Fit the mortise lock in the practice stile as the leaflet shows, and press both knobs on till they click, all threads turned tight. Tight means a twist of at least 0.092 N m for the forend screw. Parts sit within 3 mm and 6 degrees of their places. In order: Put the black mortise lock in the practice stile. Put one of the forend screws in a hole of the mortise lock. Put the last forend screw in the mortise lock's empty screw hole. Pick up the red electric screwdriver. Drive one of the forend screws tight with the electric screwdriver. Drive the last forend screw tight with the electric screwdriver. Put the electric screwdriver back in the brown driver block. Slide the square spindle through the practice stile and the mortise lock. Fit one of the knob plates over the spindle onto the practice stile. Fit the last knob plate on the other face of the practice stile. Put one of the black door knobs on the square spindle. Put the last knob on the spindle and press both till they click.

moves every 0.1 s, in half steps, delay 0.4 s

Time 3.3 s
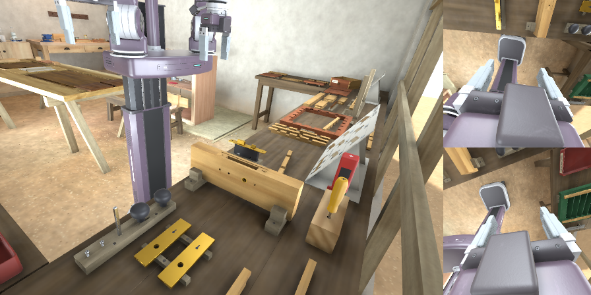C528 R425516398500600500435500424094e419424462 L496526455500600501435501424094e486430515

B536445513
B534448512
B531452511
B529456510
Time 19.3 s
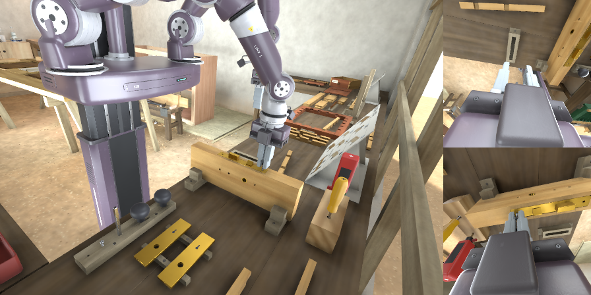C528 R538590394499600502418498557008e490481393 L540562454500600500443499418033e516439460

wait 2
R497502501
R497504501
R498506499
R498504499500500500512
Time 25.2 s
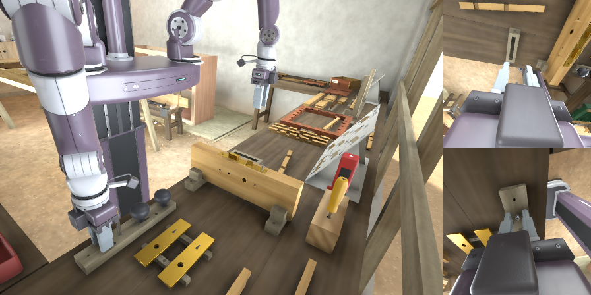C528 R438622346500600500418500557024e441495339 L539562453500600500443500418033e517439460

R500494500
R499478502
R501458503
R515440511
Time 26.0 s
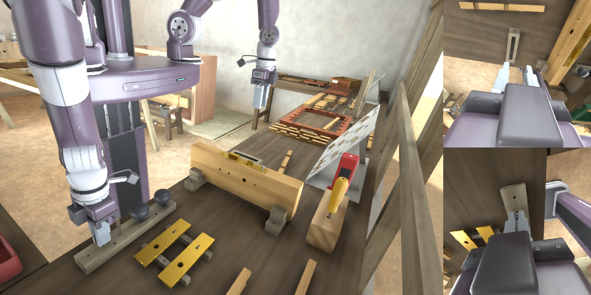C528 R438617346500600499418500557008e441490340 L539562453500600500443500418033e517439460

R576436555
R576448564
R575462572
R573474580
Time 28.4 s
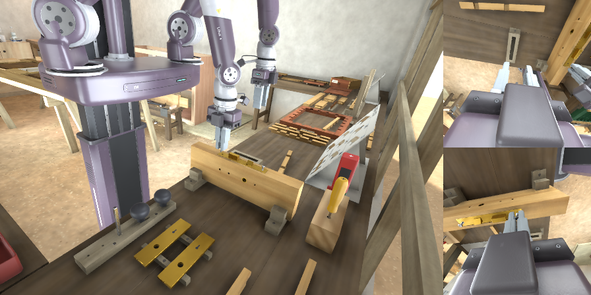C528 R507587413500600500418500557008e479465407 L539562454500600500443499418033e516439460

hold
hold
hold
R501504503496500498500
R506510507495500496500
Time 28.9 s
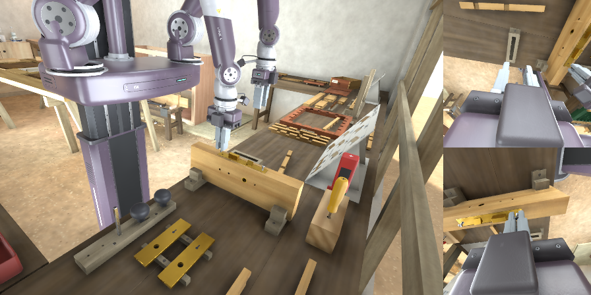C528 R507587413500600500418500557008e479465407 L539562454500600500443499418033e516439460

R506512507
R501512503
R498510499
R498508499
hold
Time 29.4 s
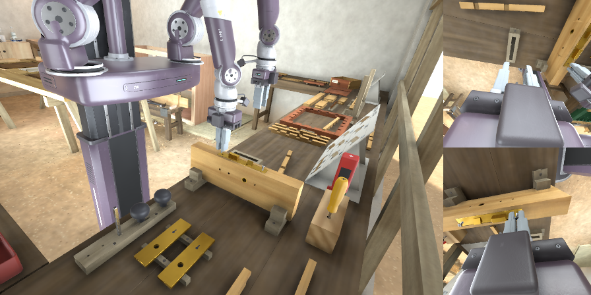C528 R508588414501600499418502556008e480466409 L539562454500600500443499418033e516439460

hold
hold
hold
hold
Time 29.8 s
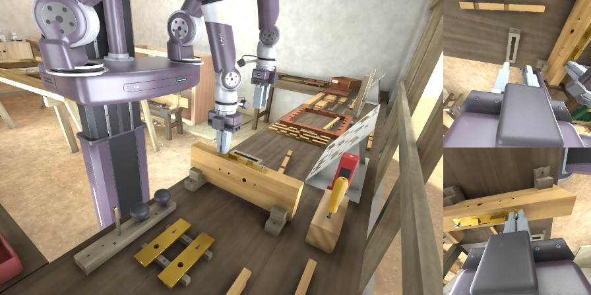C528 R508591414502600499418503557008e481468409 L539562454500600500443499418033e516439460

R496502498
R498506499500500500512
hold
hold
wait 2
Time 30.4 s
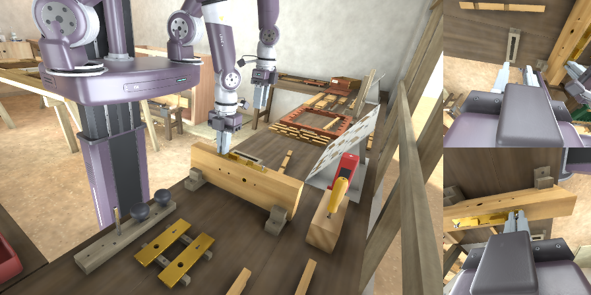C528 R508591415502600499418503557008e481469409 L539562454500600500443499418033e516439460

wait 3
R496496498
R496482500
R496468500
R497464501
R495468498501500498508
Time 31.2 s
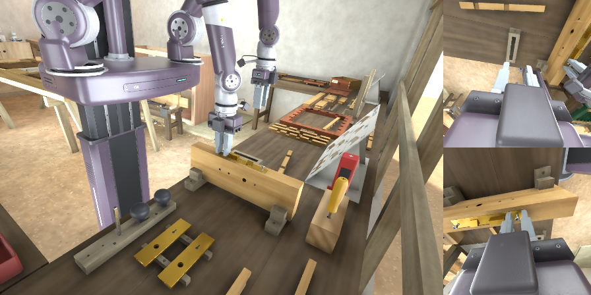C528 R508592415502600499418502557020e481469409 L539562454500600500443499418033e516439460

R482482485
R466496469 L499498497500502500534
R447506452499500502500 L502498486500508500500
R432508438 L509498471501518498500
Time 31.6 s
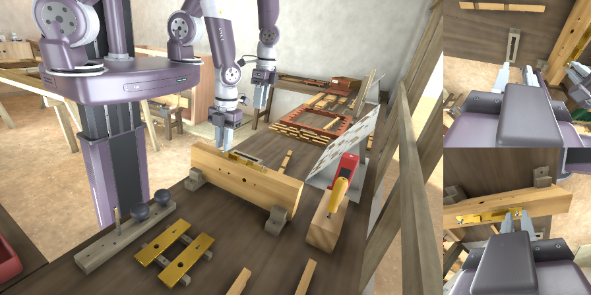C528 R508587415502600499418503557020e479465409 L539562454500600500443499418033e516439460

R422510429 L514498456501528498500
R419510428 L516498446500534500500
R417512427501500503500 L518498442500538500500
R417512427 L520498441498540499500
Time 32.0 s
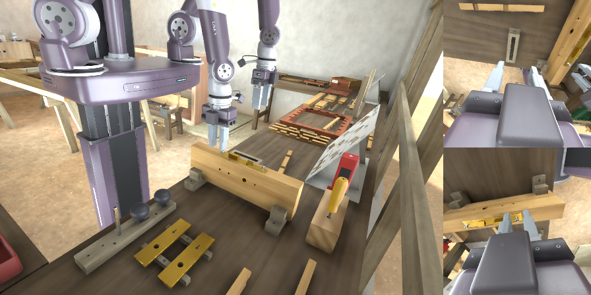C528 R502585409503600499418503557028e477462405 L540562453499600500441499419068e516440459

R420510426 L520500441498540499500
R420510426 L520498441498538499500
R418510425 L520498441501538498500
R418510425 L522498442501538498500
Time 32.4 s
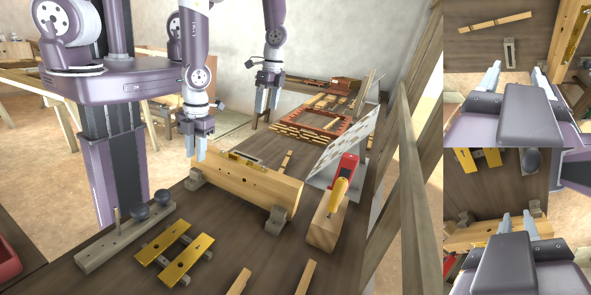C528 R486588394502600499418502557028e473461394 L544562443500600500424500435067e517441453

R420510426498502504500 L523500440498538499500
R420510426 L522500442498540499500
R422510429 L522500442498540499500
R429508434 L522498442500538500500
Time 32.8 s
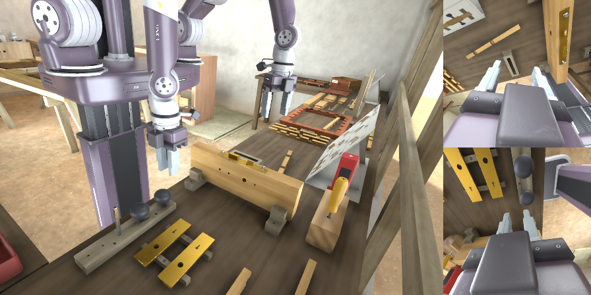C528 R469590378502600500418501557028e459463381 L549562430500600500409500459067e518445446

R445506448 L520498443500538500500
R462502463 L521500444499538497500
R479500479 L522500442499538497500
L524498443498538499500
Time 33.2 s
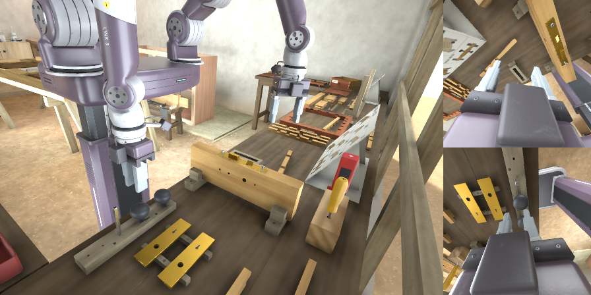C528 R453593363501600501418500557028e446466369 L554563418500600500401500487067e519449440

L523498445498540499500
L521500444498540499500
L521500444500538500500
L521498446500536500500
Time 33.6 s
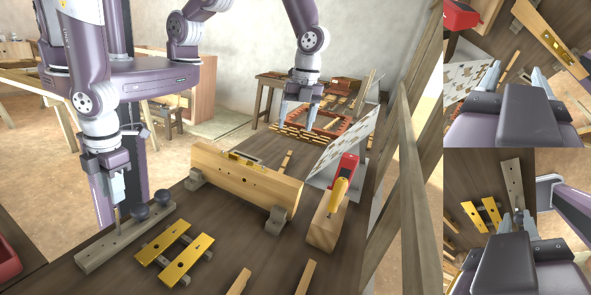C528 R444594355501600500418501557028e438467363 L559563405500600501401500515067e520455434

L517498457499528497500
L512498470499520497500
L504498486498510499500
L499498497498504499500
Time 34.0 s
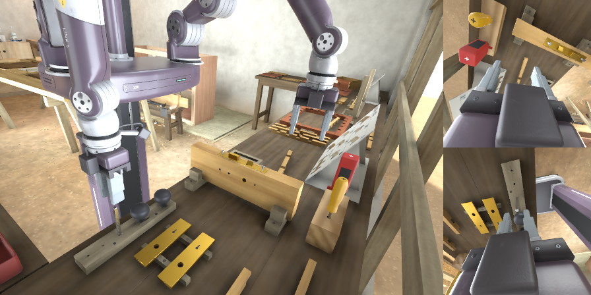C528 R444594355500600499418501557028e438467363 L564563393499600500409499542067e522462428

hold
hold
hold
hold
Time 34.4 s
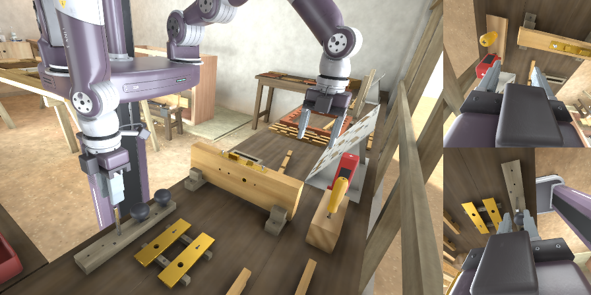C528 R444594355500600499418500557028e438467363 L566563386500600500417500556067e523467424

R501500503 L501498503
R500500504 L503498503
hold
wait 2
B501501500
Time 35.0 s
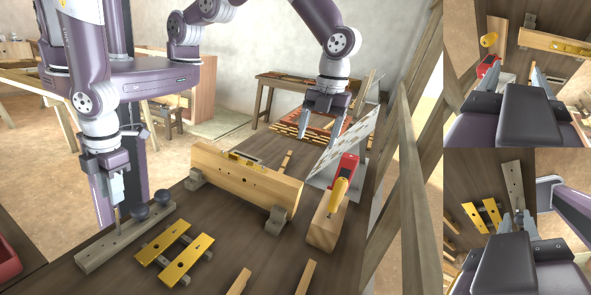C528 R445594355500600499418500557028e438467363 L567563386500600500417500556067e523467424

R499498502 B507505500
B519514501
B532523501
L512506503 B541530501
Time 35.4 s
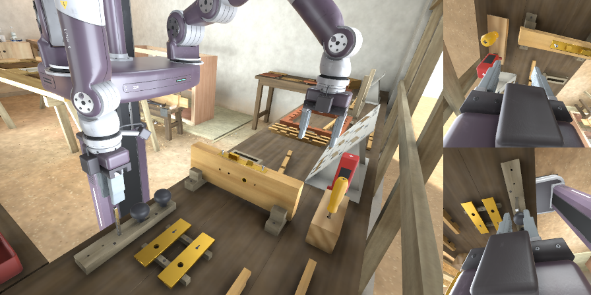C528 R445594355500600499418500557028e438467364 L567563386500600500417500556067e523467424

B544532501
B540529501
B531523501
B519514501
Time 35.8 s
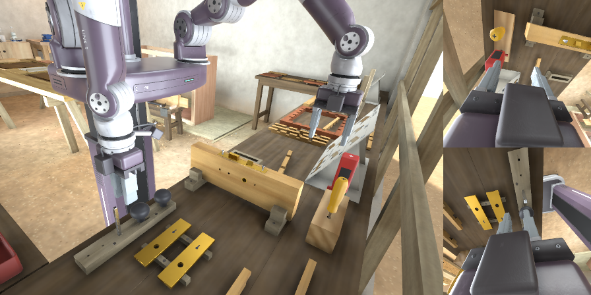C528 R455594356501600499418501557028e447467364 L577562387501600500417501556067e532467425

hold
hold
hold
hold
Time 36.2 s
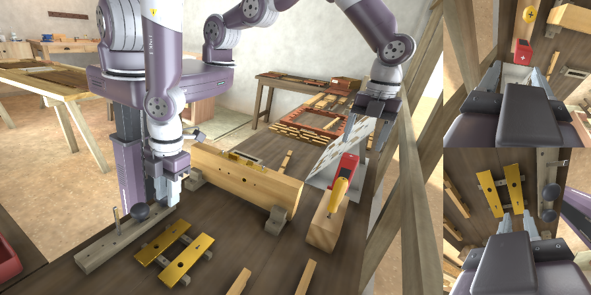C528 R477594356499600499418500557028e468467364 L599564388500600500417500556067e552467426

hold
hold
hold
hold
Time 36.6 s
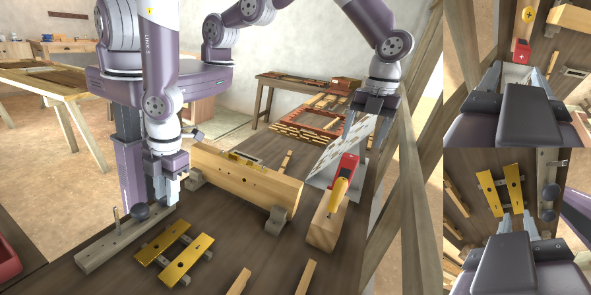C528 R475594356501600499418501557028e470467365 L597562388501600500417501556067e554466426

hold
hold
L492514498
L482530496
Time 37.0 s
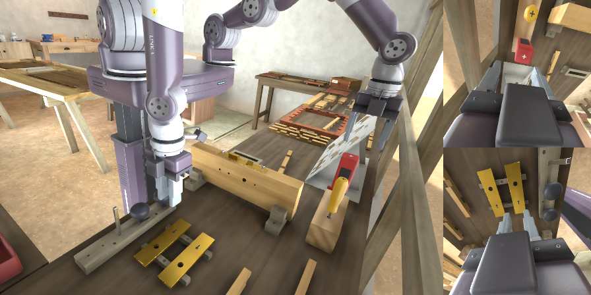C528 R477594356500600499418500557028e470467364 L599563388500600500417500556067e554467426

L473546496
L473554496
L481560498
L491562500
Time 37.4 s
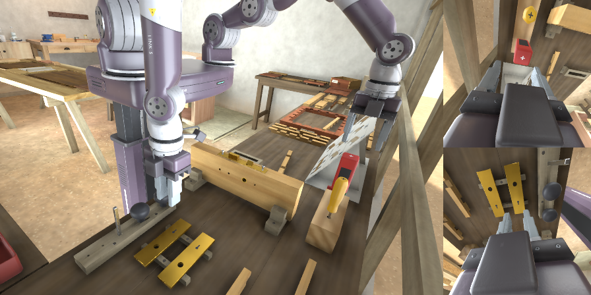C528 R476594356500600499418500557028e470467364 L597565387500600500417500556067e554467425

L499564502
L499562502
L499550502
L499536502
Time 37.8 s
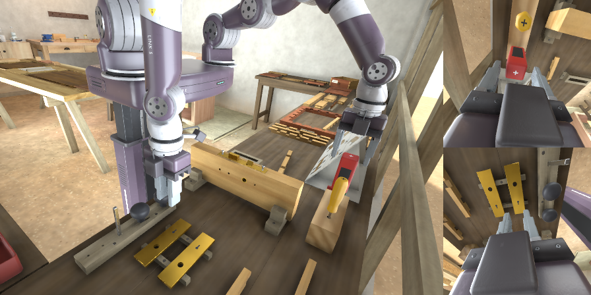C528 R476594356500600499418501557028e470467364 L593577386501600500417500556067e554472422

L499518502
hold
hold
L499498502500500500460
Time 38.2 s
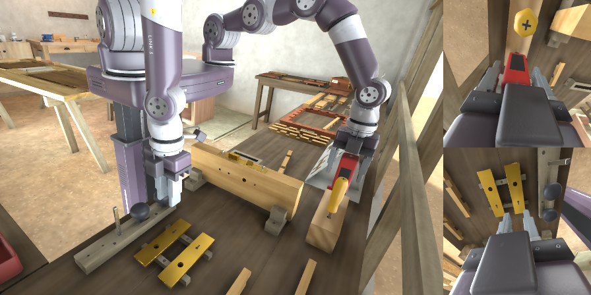C528 R476594356500600499418500557028e470467364 L593589386500600500417500556067e557481420

L499498502500500500460
L499498502500500500460
L497498503500500500490
L497496503500500500490
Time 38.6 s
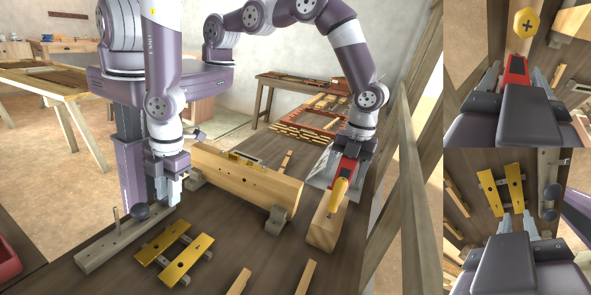C528 R476594356500600499418501557028e470467364 L593591386500600500417500556067e557483420

L497478503499500502490
L498456504
L499430502500500500500
L497414501
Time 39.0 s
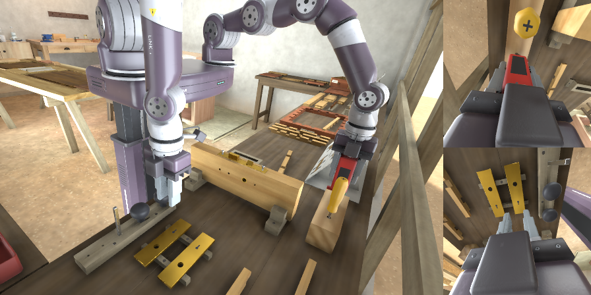C528 R476594356500600499418500557028e470467364 L593591386501600500417501556046e557483420

L488408501
L478412505
L452422509
L429430511
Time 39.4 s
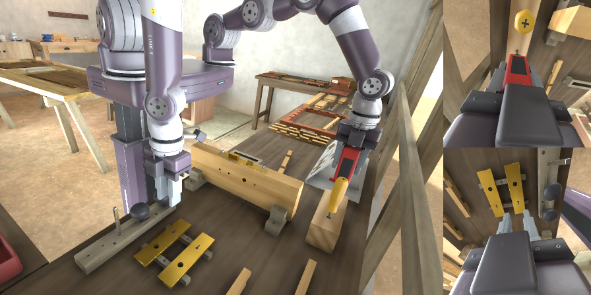C528 R476594356500600499418500557028e470467364 L593581386500600500417500556046e556477421

L412434514
L407438514501502503500
L405446515
L400454515
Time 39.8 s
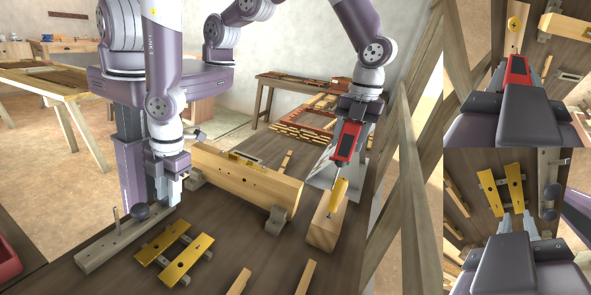C528 R476594356500600499418500557028e470467364 L586565387501600500417501556046e550463424

L398466516
L395476517
L398486516
L405492515500502500500
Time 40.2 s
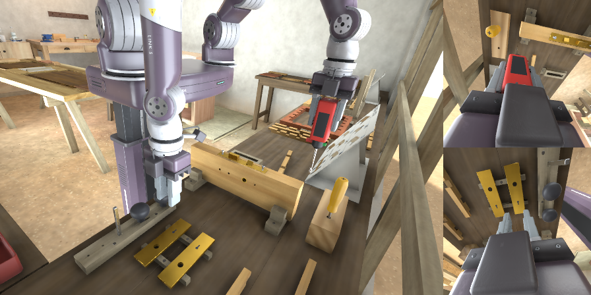C528 R476594356500600499418500557028e470467364 L567553390500600500418500557046e537448428

L426496512
L449498509
L473498505
L491496505499500502500
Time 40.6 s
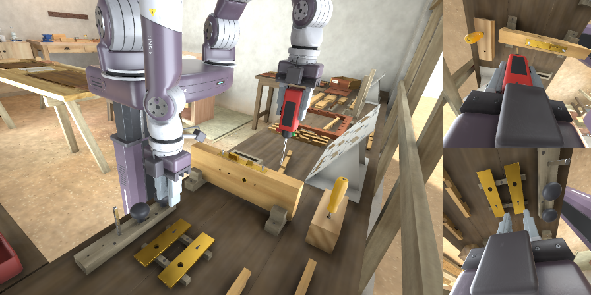C528 R476594356500600499418500557028e470467364 L546549393500600500418500557046e525439432

L498496504
hold
hold
L496506503
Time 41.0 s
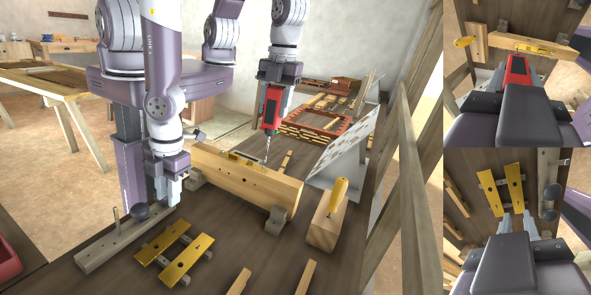C528 R476594356500600499418500557028e470467364 L537549394501600500418500557046e519437433

L494512504
L496514505
L497510505
L498506504
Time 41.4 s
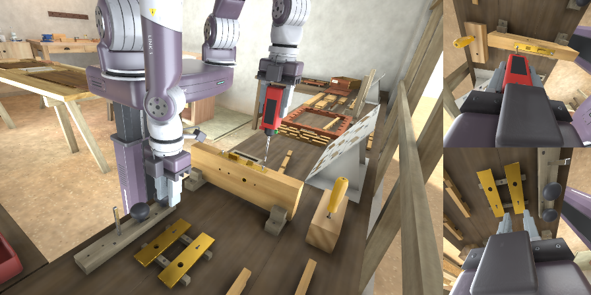C528 R476594356500600499418500557028e470467364 L537549394500600500418500557046e519437433

hold
hold
hold
L496498503
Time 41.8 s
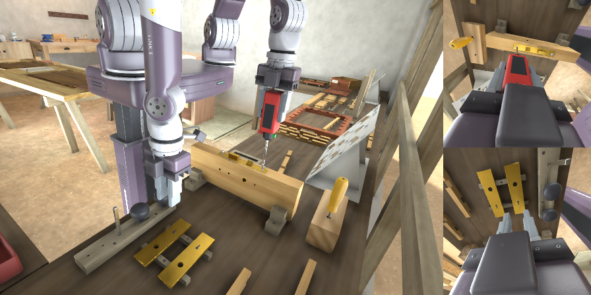C528 R476594356500600499418500557028e470467364 L537553394500600500418500557046e520438431

L496504503
L498508504
L498512504
hold
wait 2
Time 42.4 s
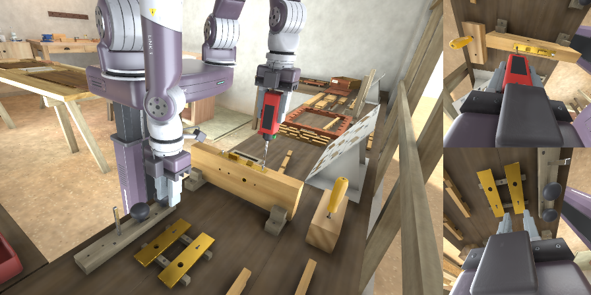C528 R476594356500600499418500557028e470467364 L537553394501600500418500557046e520438431

hold
hold
hold
hold
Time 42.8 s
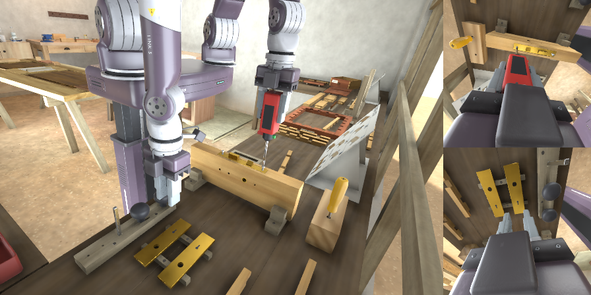C528 R476594356500600499418501557028e470467364 L537553394501600500418501557046e520439430

L499510502
hold
L497510503
L497510503
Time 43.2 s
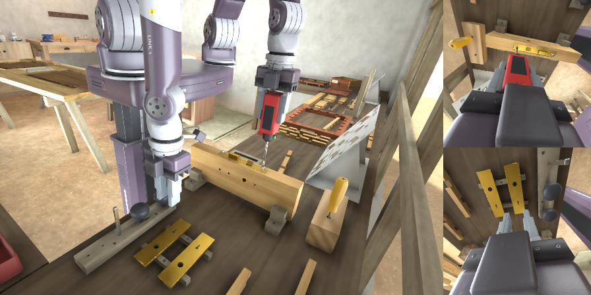C528 R476594356500600499418501557028e470467364 L537554394501600500418501557046e520439430

L498510504
L499510502
L499510502
hold
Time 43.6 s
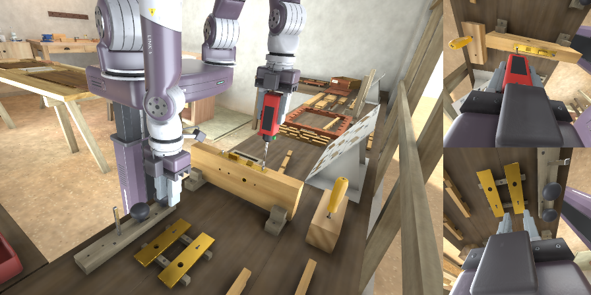C528 R476594356500600499418501557028e470467364 L537554394501600500418501557046e520439430

L498510504
L498510504
hold
L497510501
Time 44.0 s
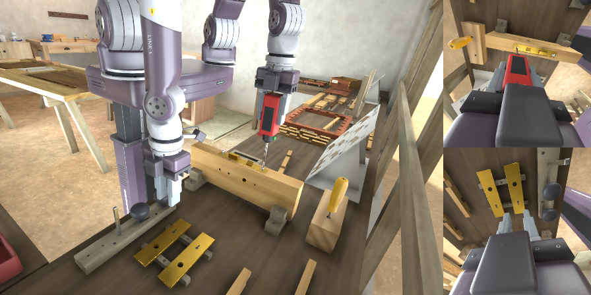C528 R476594356500600499418501557028e470467364 L537554394501600500418501557046e520439430

L497510501
L498510504
L498510504
hold
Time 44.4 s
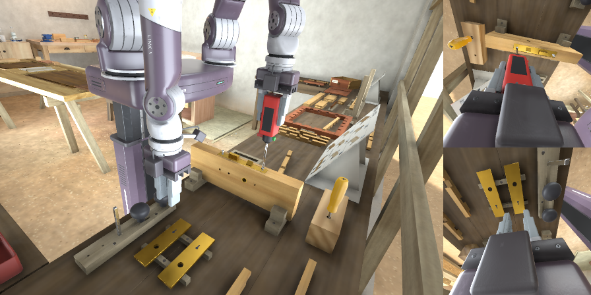C528 R476594356500600499418501557028e470467364 L537555394501600500418501557046e520439430

L499510502
hold
L498510504
hold
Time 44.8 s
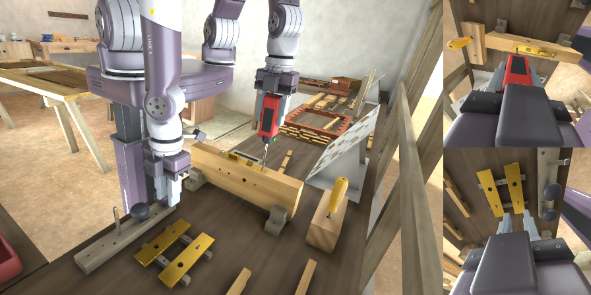C528 R476594356500600499418501557028e470467364 L537555394501600500418501557046e520440429

L496510503
hold
L497512501
hold
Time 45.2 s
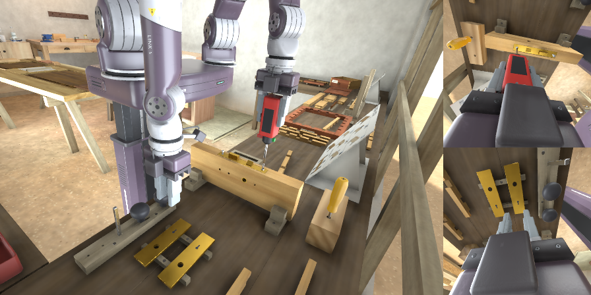C528 R476594356500600499418501557028e470467364 L537556394501600500418501557046e521440429

hold
hold
L498510504
hold
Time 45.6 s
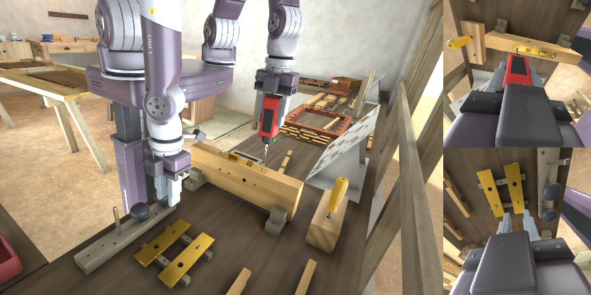C528 R476594356500600499418501557028e470467364 L537556394501600500417501556046e520440429

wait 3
L499508502501498503500
L499502502501492503500
L498486504
L496468505
L483454514
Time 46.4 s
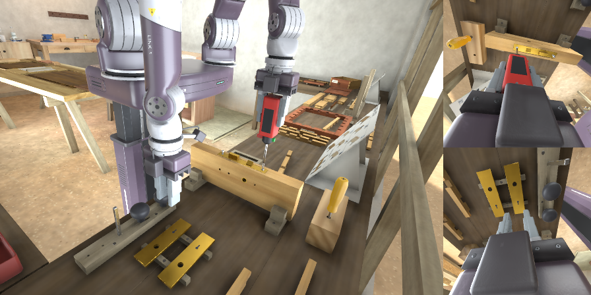C528 R476594356500600499418501557028e470467364 L537556394501600500417501556046e520440429

L466454526
L443462542500502500500
L428470550499504502500
L420478558499504502500
